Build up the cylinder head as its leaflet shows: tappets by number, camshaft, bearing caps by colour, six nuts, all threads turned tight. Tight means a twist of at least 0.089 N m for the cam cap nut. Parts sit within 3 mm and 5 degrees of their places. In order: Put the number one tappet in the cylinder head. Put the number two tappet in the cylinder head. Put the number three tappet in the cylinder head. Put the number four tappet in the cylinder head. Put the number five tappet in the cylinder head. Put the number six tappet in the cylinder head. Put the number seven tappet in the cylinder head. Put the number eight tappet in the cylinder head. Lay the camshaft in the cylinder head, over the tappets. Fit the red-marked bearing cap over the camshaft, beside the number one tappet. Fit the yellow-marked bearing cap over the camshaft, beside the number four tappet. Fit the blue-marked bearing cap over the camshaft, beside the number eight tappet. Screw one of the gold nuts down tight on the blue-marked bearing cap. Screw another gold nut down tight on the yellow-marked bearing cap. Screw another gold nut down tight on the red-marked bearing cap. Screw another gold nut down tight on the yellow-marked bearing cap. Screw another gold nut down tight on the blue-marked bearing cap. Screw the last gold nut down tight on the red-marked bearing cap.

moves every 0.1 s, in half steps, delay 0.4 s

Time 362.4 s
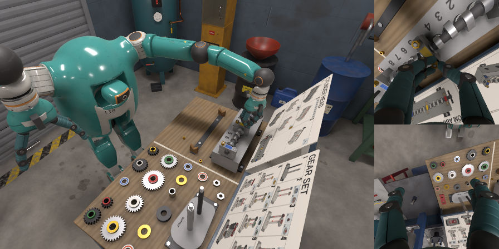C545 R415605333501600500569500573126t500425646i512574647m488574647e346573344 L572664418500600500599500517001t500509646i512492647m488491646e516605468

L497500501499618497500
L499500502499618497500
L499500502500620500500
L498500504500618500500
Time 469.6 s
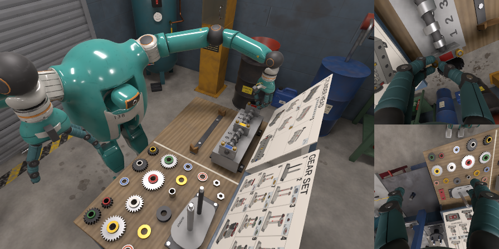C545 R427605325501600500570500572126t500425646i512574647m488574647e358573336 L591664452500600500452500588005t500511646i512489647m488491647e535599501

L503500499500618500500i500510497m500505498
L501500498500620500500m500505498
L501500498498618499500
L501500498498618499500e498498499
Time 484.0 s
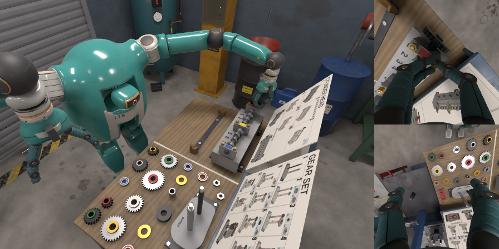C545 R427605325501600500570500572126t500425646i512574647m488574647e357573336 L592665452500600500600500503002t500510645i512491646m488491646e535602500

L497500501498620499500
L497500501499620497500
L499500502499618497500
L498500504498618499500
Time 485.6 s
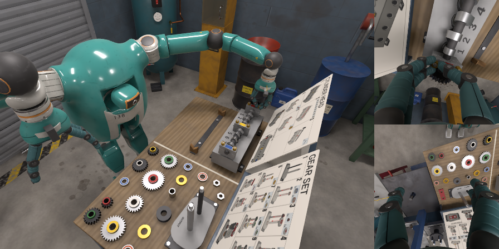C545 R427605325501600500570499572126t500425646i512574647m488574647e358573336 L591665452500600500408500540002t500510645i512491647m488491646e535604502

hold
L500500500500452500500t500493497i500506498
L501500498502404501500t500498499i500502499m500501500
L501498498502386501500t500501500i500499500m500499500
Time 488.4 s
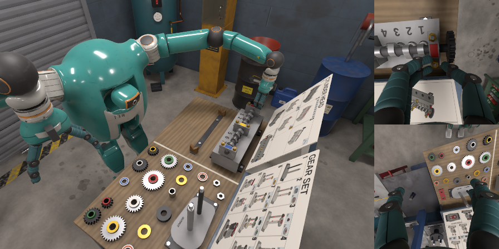C545 R427605325501600500570500572126t500425646i512574647m488574647e357572336 L592664452500600500553500585017t500518646i512484647m488484646e535601500

L500500500500478500500
hold
L500500500500500500500
hold
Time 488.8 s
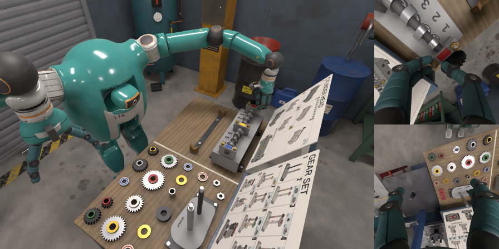C545 R427605325501600500570500572126t500425646i512574647m488574647e357572336 L591664452500600500477500597017t500518646i512484647m488484646e535599501

L500500500500498500500t500495500i500505500m500504500
L495500496500484500500t500494500
L491500491500468500500t500494500i500505500m500504500
L493502492500466500500t500500499i500506500m500502500
L497502496500474500500i500505500m500499500
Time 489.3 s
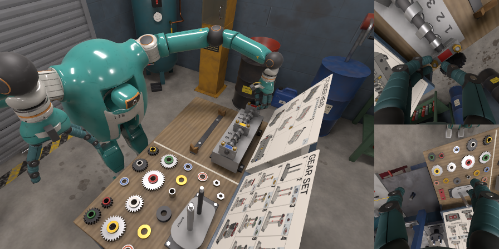C545 R427605325501600500570500572126t500425646i512574647m488574647e357572336 L591664452500600500473500596016t500517646i512484647m488484646e535599501

Lt500502500i500506500
L499500502500500500500t500498500i500501499m500502499
Lt500493498i500503498m500506498
L500500500500508500500t500490496i500505497m500509497
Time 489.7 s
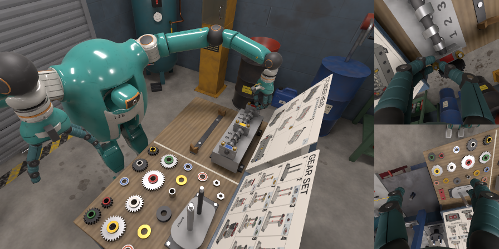C545 R427605325501600500570500572126t500425646i512574647m488574647e357572336 L590664451500600500453500588008t500513645i512490647m488487647e535599501

L501500503500548500500t500490496i500506497m500510496
L500500504498590499500m500510496
L499500506498608499500
L502500505500610500500
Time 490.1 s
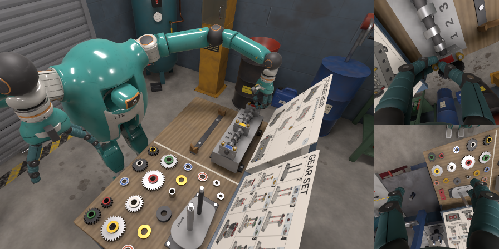C545 R427605325501600500570500572126t500425646i512574647m488574647e357572336 L590665451500600500452500588004t500511645i512494646m488486647e535599501

L502500505500612500500t500493497m500510497
L503500504498610499500
L503500504498612499500
L503500504500612500500e500498496
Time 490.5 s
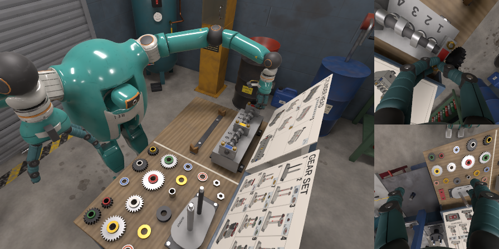C545 R427605325501600500570500572126t500425646i512574647m488574647e357572336 L590665452500600500516500599000t500510644i512499643m488487646e535600502

L504500502501612498500
L505500503499612497500
L506500501498612499500
L504500500500612500500
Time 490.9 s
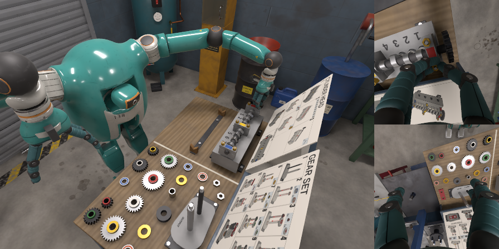C545 R427605325501600500570500572126t500425646i512574647m488574647e357572336 L591665453500600499584500554000t500510644i512499643m488487647e535601503

L504500500501610498500
L504500497499612497500
L504500497498612499500
L504500497500610500500
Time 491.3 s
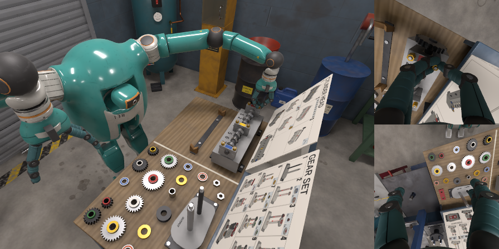C545 R427605325501600500570500572126t500425646i512574647m488574647e357572336 L592665453500600499596500473000t500510645i512499643m488488647e535601501

L502500496499612497500
L502500496499612497500
L499500497498612499500
L499500497498612499500e501496498
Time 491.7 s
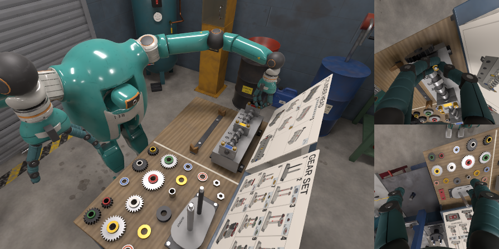C545 R427605325501600500570500572126t500425646i512574647m488574647e357572336 L593665452499600500544500410000t500510645i512499643m488488647e535603500

L499500497498612499500
L496500498499610497500
L496500498499604497500
L496500500498596499500
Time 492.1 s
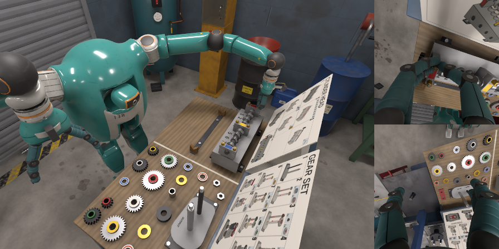C545 R427605325501600500570499572126t500425646i512574647m488574647e357572336 L593665451500600500462500407000t500511645i512499643m488488646e536604499

L497500501500586500500
L497500501500572500500t500493497i500499501m500507498
L499500502500542500500t500494497m500505498
L500500500t500493497m500506498
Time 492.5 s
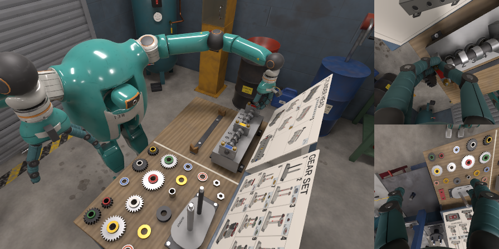C545 R427605325501600500570499572126t500425646i512574647m488574647e358573336 L592665450500600500407500463000t500511645i512499643m488489646e536604500

L502500501500504500500t500492496i500501499m500507497
Lt500491496m500508497
hold
Lt500493497m500506498
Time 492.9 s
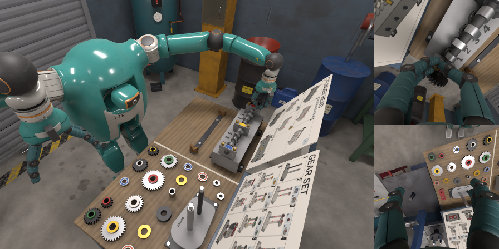C545 R427605325501600500570499572126t500425646i512574647m488574647e357573336 L591665450500600500400500505001t500511645i512498644m488489646e536604500

Lt500498499m500502499
L502498501t500501500i500499500m500499500
Lt500502500i500497501m500498500
Lt500503500i500495501m500497500
Lt500504500i500495501m500496500
Li500496500
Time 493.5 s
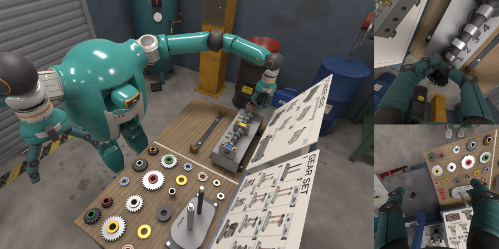C545 R427605325501600500570499572126t500425646i512574647m488574647e357573336 L591665450500600500400500506001t500512645i512499643m488488646e536604500

Lm500499500
Li500493501
Li500492502
Li500493502
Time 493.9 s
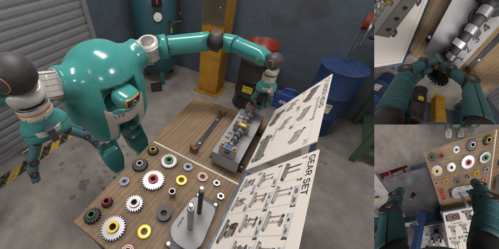C545 R427605325501600500570500572126t500425646i512574647m488574647e358573336 L591664450500600500400500506009t500516645i512494644m488485647e536604500

Li500495502m500499500
L500498500500492500500
L503494499500452500500
L504492500500410500500i500499500
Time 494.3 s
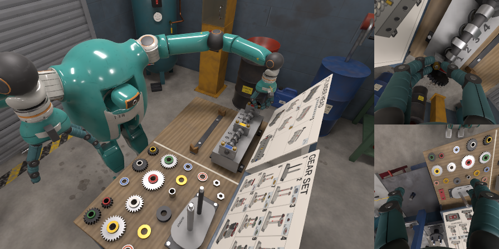C545 R427605325501600500570500572126t500425646i512574647m488574647e358573336 L591664450500600500400500506014t500517645i512488645m488484647e536604500

L504494500500390500500
L505498503502388501500
L505500503501388503500e498492495
L503502504500388500500
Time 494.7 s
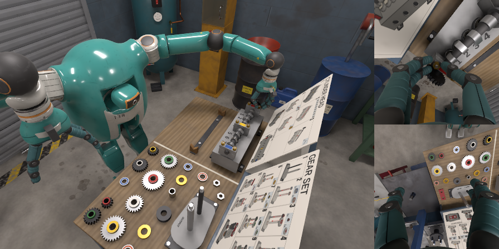C545 R427605325501600500570500572126t500425646i512574647m488574647e358573336 L592663450500600500402500481016t500517645i512484647m488483647e536604500

L502500505500388500500
L502500505502394501500
L503500504502434501500
L502500501500476500500
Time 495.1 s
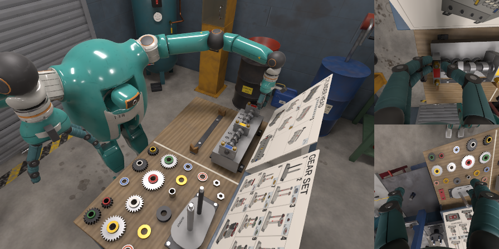C545 R427605325501600500570500572126t500425646i512574647m488574647e358573336 L593663451500600500450500414017t500517645i512484647m488483647e536603499

hold
hold
L498506499500518500500t500496500i500504500m500504500
L497510496500534500500i500505500m500505500
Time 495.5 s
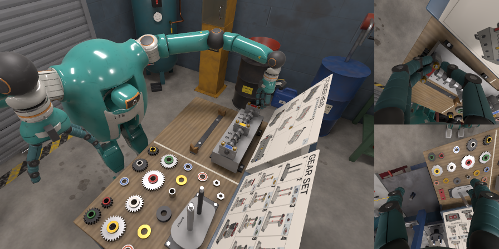C545 R427605325501600500570500572126t500425646i512574647m488574647e357573336 L593663452500600500508500400017t500517645i512484647m488483647e536602499

L497508496500538500500t500495500i500505500m500505500
L499502497500534500500t500495500i500505500m500505500
L501500498500520500500t500501500i500505500m500501500
Lt500501500i500505500
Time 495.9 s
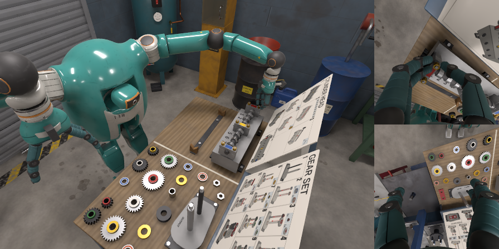C545 R427605325501600500570500572126t500425646i512574647m488574647e357572336 L593664452500600500500500400013t500515645i512485647m488485647e536602499

Li500505500m500500499
Lt500495498i500502498m500505498
Lt500489496i500505497m500509497
L500500500
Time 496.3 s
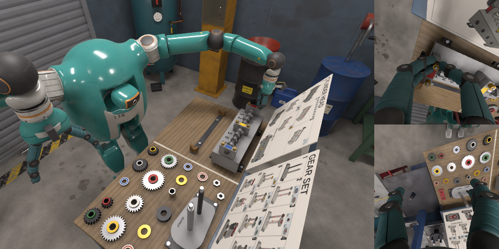C545 R427605325501600500570500572126t500425646i512574647m488574647e357572336 L593664451500600500481500402007t500513646i512491647m488487647e536603499

Lm500509497
Lm500510496
Li500501499m500511496
Lt500491496i500502499
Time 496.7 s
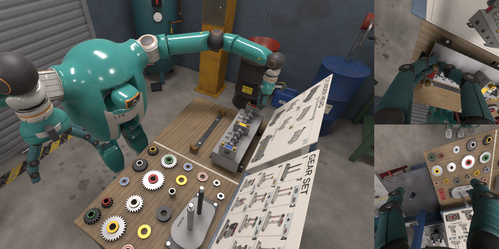C545 R427605325501600500570500572126t500425646i512574647m488574647e358573336 L593665451500600500481500402002t500511645i512496645m488487647e536603499

hold
L500500500500506500500t500490496m500511496
L498500499500540500500m500512496
L499500497498578499500
L496500498498596499500t500489495i500502499m500513495
L496500498500600500500
L496500498500602500500t500488495i500503499
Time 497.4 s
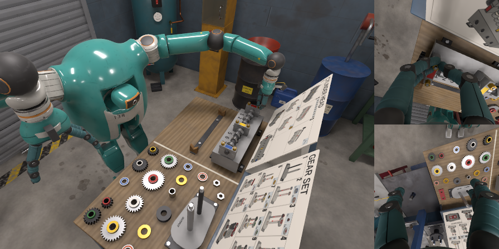C545 R427605325501600500570500572126t500425646i512574647m488574647e357573336 L593665451500600500479500402000t500511645i512499643m488488647e536603499

L496500500498600499500t500486493i500504498m500514494
L493500501498600499500i500504498m500515494
L495502502500598500500m500517492
L495502506500594500500m500518492e499494506
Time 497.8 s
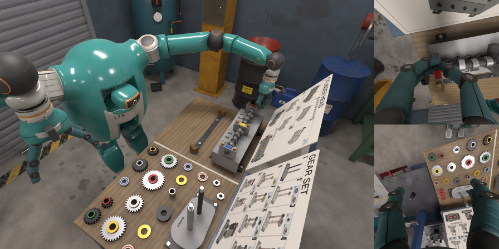C545 R427605325501600500570500572126t500425646i512574647m488574647e357572336 L592664450500600500423500436000t500510645i512500643m488488647e536604499

L496502509500584500500
L498502508500552500500
hold
hold
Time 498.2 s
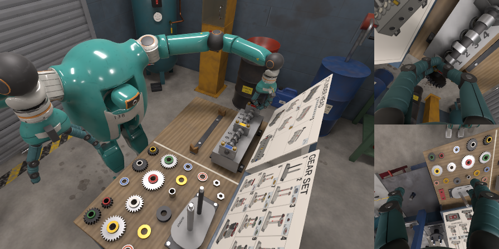C545 R427605325501600500570499572126t500425646i512574647m488574647e357573336 L591664449500600500400500506000t500508644i512501643m488487647e536604500

Lt500489495
Lt500492497i500503499m500514495
L501502503t500497499i500501500m500505499
Lt500501500i500499500m500499500
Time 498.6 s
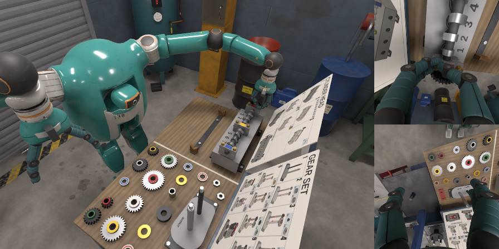C545 R427605325501600500570499572126t500425646i512574647m488574647e358573336 L590664450500600500410500544000t500508644i512500643m488487647e535603501

Lt500502500i500498500m500498500
Lt500503500i500496500m500497499
Lt500504500i500495500m500497499
Lt500507500i500489502m500497499
Lt500507501i500489503m500499500
Li500491503m500501500
Lt500501501i500494502m500501500
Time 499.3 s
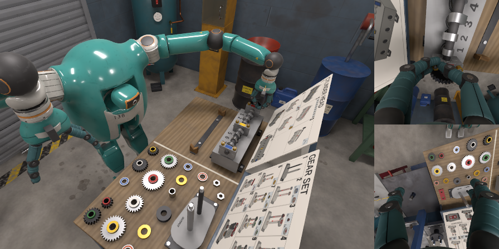C545 R427605325501600500570499572126t500425646i512574647m488574647e358573336 L590664450500600500410500544002t500511644i512498643m488484648e536603501

hold
L501498498
hold
L500496500i500499500
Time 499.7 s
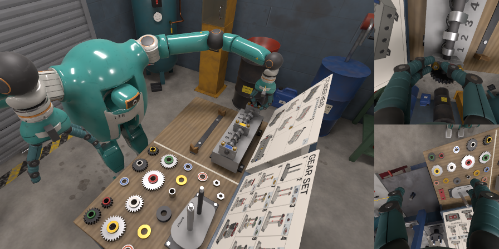C545 R427605325501600500570500572126t500425646i512574647m488574647e358573336 L590664450500600500410500544016t500518645i512487645m488483647e536603501

L500494500
hold
hold
hold
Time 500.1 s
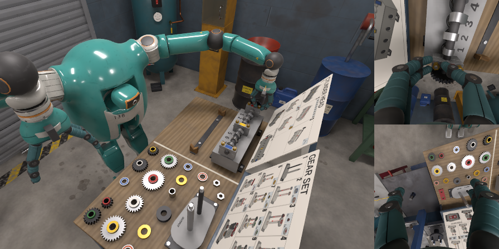C545 R427605325501600500570500572126t500425646i512574647m488574647e358573336 L591664450500600500410500544017t500517645i512484646m488483647e536603501

hold
L497480501t500505500i500495500m500496500
L497460501t500513500i500487500m500488500
L489440504500490500500t500513500i500487500m500487500
L476430509500478500500
L450438517500458500500
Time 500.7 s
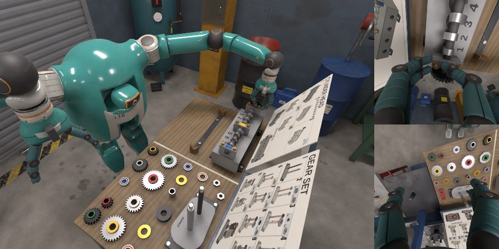C545 R427605325501600500570500572126t500425646i512574647m488574647e358573336 L591663450500600500410500544017t500517645i512484646m488483647e536603501

L429454524502436501500
L416466529502424501500
L411474529502420501500
L414480528502422501500
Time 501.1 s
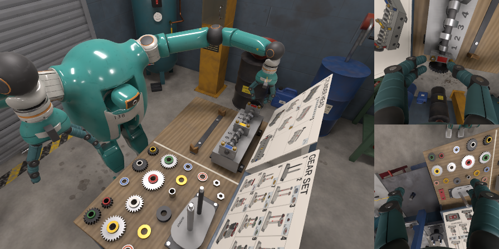C545 R427605325501600500570500572126t500425646i512574647m488574647e358573336 L588651451500600500407500537042t500530645i512471646m488471647e534598503

L425482524499430502500
L443486518499448502500
L464492512501466503500
L481496507501482503500
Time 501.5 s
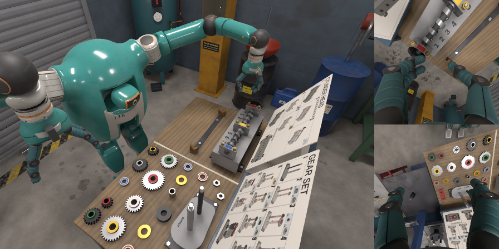C545 R427605325501600500570499572126t500425646i512574647m488574647e358573336 L570643456501600500401501484044t500531645i512470646m488470647e529592518

hold
hold
hold
hold
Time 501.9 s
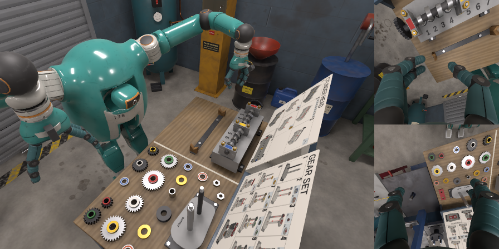C545 R427605325501600500570499572126t500425646i512574647m488574647e358573336 L558640460501600500416501446045t500531645i512470646m488470647e525589527

hold
hold
hold
hold
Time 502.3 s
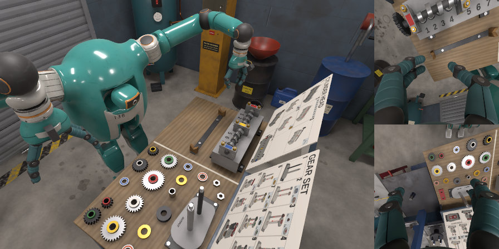C545 R427605325501600500570500572126t500425646i512574647m488574647e358573336 L557640461500600500417500444045t500531645i512470646m488470647e525589527

hold
hold
hold
hold
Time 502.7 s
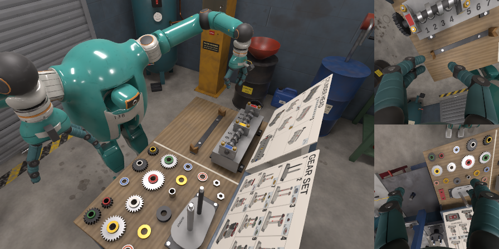C545 R427605325501600500570500572126t500425646i512574647m488574647e358573336 L557640461500600500417500444045t500531645i512470646m488470647e525589527

done
